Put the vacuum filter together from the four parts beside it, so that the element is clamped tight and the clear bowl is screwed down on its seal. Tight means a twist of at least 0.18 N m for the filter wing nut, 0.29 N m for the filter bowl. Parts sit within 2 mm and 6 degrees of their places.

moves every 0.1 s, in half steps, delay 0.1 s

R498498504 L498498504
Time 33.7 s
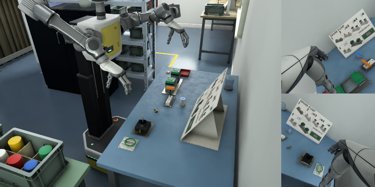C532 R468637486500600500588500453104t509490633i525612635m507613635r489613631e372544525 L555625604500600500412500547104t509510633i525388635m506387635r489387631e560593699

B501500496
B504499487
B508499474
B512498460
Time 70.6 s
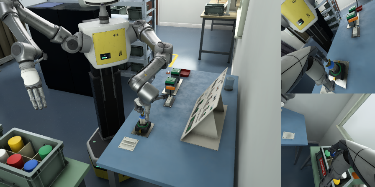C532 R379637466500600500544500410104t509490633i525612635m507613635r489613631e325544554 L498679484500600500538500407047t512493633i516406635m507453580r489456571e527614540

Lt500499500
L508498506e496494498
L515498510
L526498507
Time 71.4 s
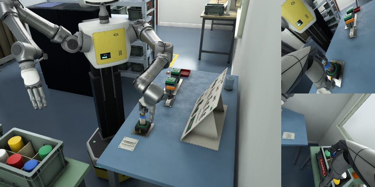C532 R379637466500600500544500410104t509490633i525612635m507613635r489613631e325544554 L503679483500600500538500408048t512491633i515403634m507453580r489456571e528614540

L486498470i501506500
L472498484i500506500
L463496497
L463498510
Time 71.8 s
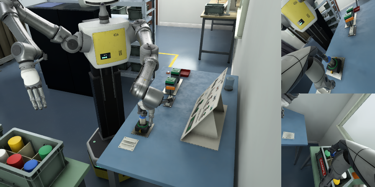C532 R379637465500600500544500410104t509490633i525612635m507613635r489613631e325544554 L501679476499600500538501408045t512491633i518409634m507453580r489456571e507614536

L469500525i498499500e563492505
Re496508494 L484500539i498497500
L495500545i499495500
L510498541i500494500
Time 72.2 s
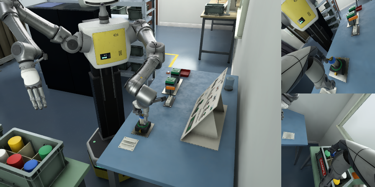C532 R379637466500600500544500410104t509490633i525612635m507613635r489613631e325544554 L496679480501600500538499407043t512492633i515412634m507453580r489456571e517612537

L520498535i500493500
L532498521i501494500
L537500508i501496500
L536500491i502498500
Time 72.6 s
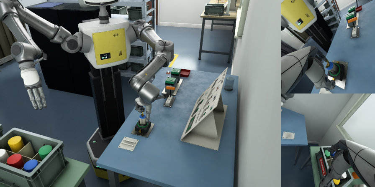C532 R379637466500600500544500410104t509490633i525612635m507613635r489613631e325544554 L500679485500600500538499408047t512492633i515404634m507453580r489456571e529612541

L527500478
L511498470i502503501
L496498469i501505501
L482498475i500507501
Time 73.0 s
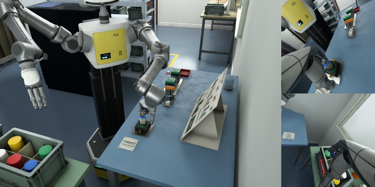C532 R379637466500600500544500410104t509490633i525612635m507613635r489613631e325544554 L504680479499600500538501408049t512491633i517400634m507453580r489456571e523613539

L469496486496500498500i499508500e417512486
L462496500i499507500e464512495
Re496506494 L464498513498500499500i498504500e509492500
L474500529e555478503
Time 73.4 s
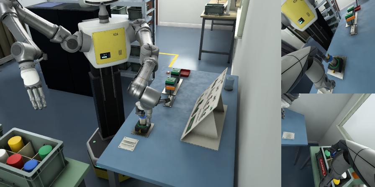C532 R379636466500600500544500410104t509490633i525612635m507613635r489613631e324544554 L498679476499600500538500407044t512491633i517410635m507453580r489456571e508615536

L488500541i499498500e579482509
L502498544i499495500
L515500541i500494500
L526498532502500501500i500493499
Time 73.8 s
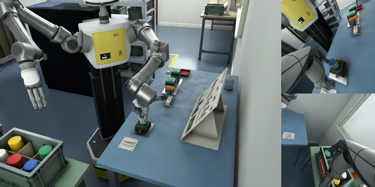C532 R379637466500600500544500410104t509490633i525612635m507613635r489613631e325544554 L496680482501600499538499407043t512492633i515412635m507453580r489456571e522611538

L534498517i501493499
L536498500
L534498486
L522498475i502501501
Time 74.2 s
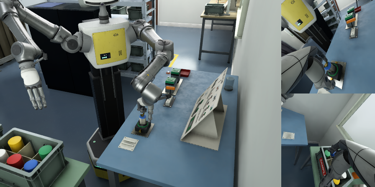C532 R379637466500600500544500410104t509490633i525612635m507613635r489613631e325544554 L502680484500600500538500408048t512492633i515402634m507453580r489456571e529611540

L506498467i502503501
L487498469498500499500i501505501
L475498478i500508501e389520483
Re496508494 L467498494i499508500e419516492
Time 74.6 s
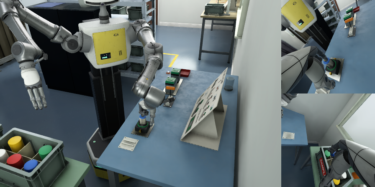C532 R379637466500600500544500410104t509490633i525612635m507613635r489613631e325544554 L503680477499600500538501408048t512491633i518402634m507453580r489456571e514613536

L463498506i499506500e471504496
L468498519e545484505
Re497506492 L477502536i499499500e587484511
L495500545i499496500
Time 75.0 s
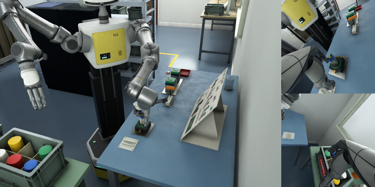C532 R379637466500600500544500410104t509490633i525612635m507613635r489613631e325544554 L496680477501600500538500407043t512491633i517412635m507453580r489456571e509614536

L507498544i499495500
L519498537i500494500
L529498526i500493500
L537498510
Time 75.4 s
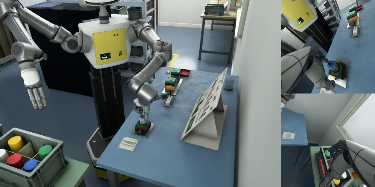C532 R379637466500600500544500410104t509490633i525612635m507613635r489613631e325544554 L498680484501600499538499408045t512492633i515408635m507453580r489456571e526611540

L537498494i501497500
L529498479i502500500
L516498470i502502500
L499498468i502505500
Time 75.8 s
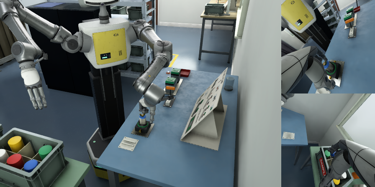C532 R379637466500600500544500410104t509490633i525612635m507613635r489613631e325544554 L504680482500600500538500408049t512491633i516400634m507453580r489456571e527612540

L488496471i501507500
L474496484i500507500
L464498500i499505500
L465498511i499503500
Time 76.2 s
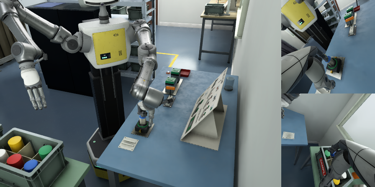C532 R379637465500600500544500410104t509490633i525612635m507613635r489613631e325544554 L501680476499600500538500408046t512491633i518407634m507453580r489456571e505614535

L468500524i498501500e569486506
L483500536e590480513
L495500545i498497500
L508500542i499495500
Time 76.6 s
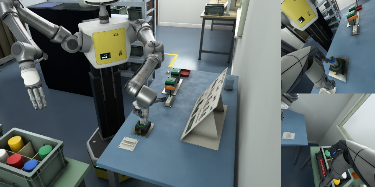C532 R379637466500600500544500410104t509490633i525612635m507613635r489613631e325543554 L496680480501600500538499407043t512492633i516412634m507453580r489456571e515611537

L519498537i500494500
L531498523i501493500
L538498509
L536500491i502497501
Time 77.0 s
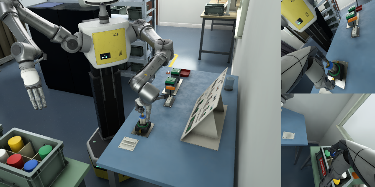C532 R379637466500600500544500410104t509490633i525612635m507613635r489613631e325543554 L500680485500600499538499408047t512492633i515405634m507453580r489456571e528610540

L527500478i502500501
L511500470i502503501
L497498467i501506500
L482498475i500508500
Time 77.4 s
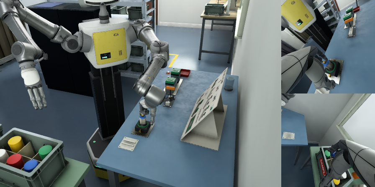C532 R379637466500600500544500410104t509490633i525612635m507613635r489613631e325543554 L504680479499600500538500408049t512491633i517400635m507453580r489456571e522612538

L470498489i499508500e400518489
Re494510495 L468496501i499505500e468510497
L477496510e522496505
L489498517i499500500
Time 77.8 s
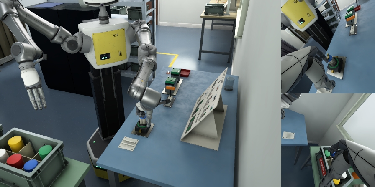C532 R379637466500600500544500410104t509490633i525612635m507613635r489613631e325544554 L499680476500600500538500408044t512491633i517410635m507453580r489456571e505615535

Li498498500
hold
Li499495500
Li499495500
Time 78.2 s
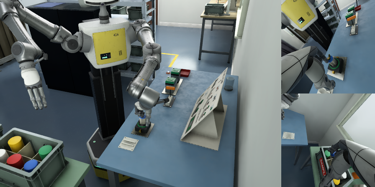C532 R379637466500600500544500410104t509490633i525612635m507613635r489613631e324544554 L498681477500600500538500408044t512492633i516411635m507453580r489456571e511613536

Li499495500
Li500495500
hold
Li500495499
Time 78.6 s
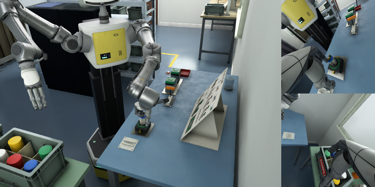C532 R379637466500600500544500410104t509490633i525612635m507613635r489613631e324544554 L498681477500600500538500407045t512492633i516408635m507453580r489456571e511614536

L499490506t501497497i500500497
L499472506t502494493i500504493
L499466511500486500500t502492491i500509491
L501478521500458500500t502491492i500510492
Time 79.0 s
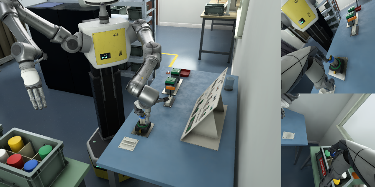C532 R379637466500600500544500410104t509490633i525612635m507613635r489613631e324544554 L498677477500600500539500408038t513486628i516412629m507453580r489456571e512612536

L501494528499428502500t502490496i501510496e626488536
L500498534499400502500t501492498i501510498e653486556
L499498538499384502500i501510500e659482575
L497496537500378504500t500497500i501510500e646472584
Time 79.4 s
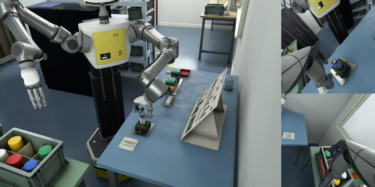C532 R379637466500600500544500410104t509490633i525612635m507613635r489613631e325544554 L497676482502600500582498443021t515476622i517425623m507453580r489456571e536609543

L496496534499380506500t501497500i501505500e620456586
L496498529498384504500t501495500i501505500
L498502526498396504500t501493500
L498498517497422505500t501496500e521422533
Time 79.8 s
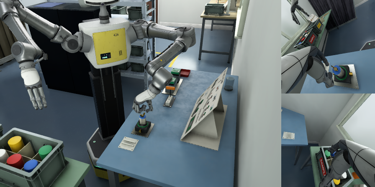C532 R379637466500600500544500410104t509490633i525612635m507613635r489613631e325544554 L496676488503600501597497524012t516471622i519433624m507453580r489456571e561598560

L498500512495446504500t501496500
L500500509496458503500t500499500i500502499
L502500510497460501500t500495499i500506498m500500499r500500499e477440497
L501502512500460500500t500498500i499500500m499500500r500500501e504490506
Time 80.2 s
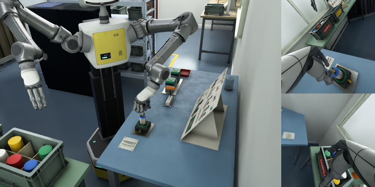C532 R379637466500600500544500410104t509490633i525612635m507613635r489613631e325544554 L496677489501600500580499560007t517467622i519435623m507453580r489456571e561582564

L495504513501456503500t500498500i500501500r500500501e544566523
L500508509499436502500i500497501m500500501e564622533
Re496508495 L506508505497414501500e544626520
L505506503496408500500
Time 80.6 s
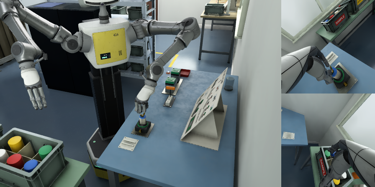C532 R379637466500600500544500410104t509490633i525612635m507613635r489613631e325544554 L496678491500600502550498586004t517464622i519436623m507453580r489456572e567590568

L499506502496416498500
L497514501498442499500
L499524502498474499500
L504526502498498499500
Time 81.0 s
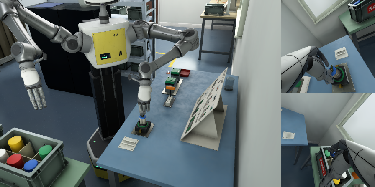C532 R379637466500600500544500410104t509490633i525612635m507613635r489613631e324544554 L496680491499600500502500600004t517464622i519435624m507453580r489456572e568606567

L504522505501510498500
L501512503501538498500e506486510
L499504502500580500500e508450511
L502498501499584502500
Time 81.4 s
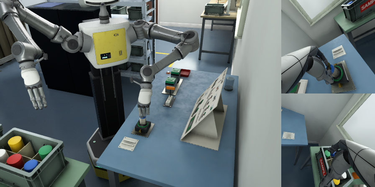C532 R379637466500600500544500410104t509490633i525612635m507613635r489613631e324544554 L496684491501600501521499598005t517464622i519434624m507453580r489456572e568608568

L502496501499558502500
L501496503499536502500
L499496502499528502500i499502499
L501498503500528500500
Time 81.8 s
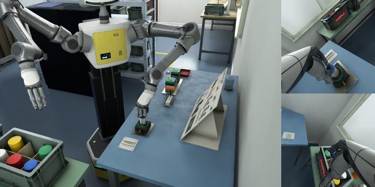C532 R379637466500600500544500410104t509490633i525612635m507613635r489613631e324544554 L496684491500600500558500582005t517464622i519433624m507453580r489456572e568597568

L501498503500528500500
L498498504502528501500
L501498503502526501500i500502499e441424465
L504496500498526499500e442434468
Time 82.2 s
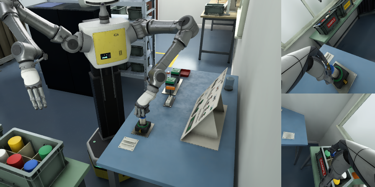C532 R379637466500600500544500410104t509490633i525612635m507613635r489613631e324544554 L496684491500600500573500568005t517464622i518434624m507453580r489456572e563586564

L502496501498528499500i500502500
L498496504499530497500e513538500
L498498508503534499500t500498500i500500501e532572508
L502498505503534499500i500499500
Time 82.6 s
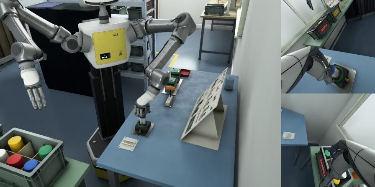C532 R379637466500600500544500410104t509490633i525612635m507613635r489613631e324544554 L496684490500600499586500552005t517465622i518435624m507453580r489456572e558582561

L501498503502532501500
L499498502500532500500i500501499
L499498502500538500500
L501500503501560498500e482564477
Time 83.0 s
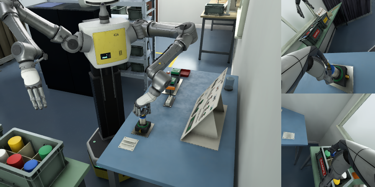C532 R379637466500600500544500410104t509490633i525612635m507613635r489613631e324544554 L496684490500600499595500530005t517465623i518434624m507453580r489456572e563595563

L501500503501580498500
L499498502502586501500i500502499
L499498502502582501500t500498499e434538448
L499498502503572499500
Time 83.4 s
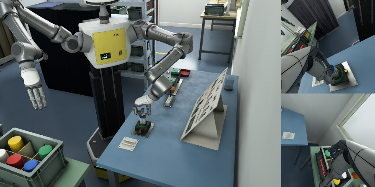C532 R379637466500600500544500410104t509490633i525612635m507613635r489613631e324544554 L496684490499600499597501476006t517465623i518433624m507453580r489456572e557607557

L499498502501564498500
L499498502501554498500i500503499
L499498502501544498500t501497499
L499498502501528498500i501504499
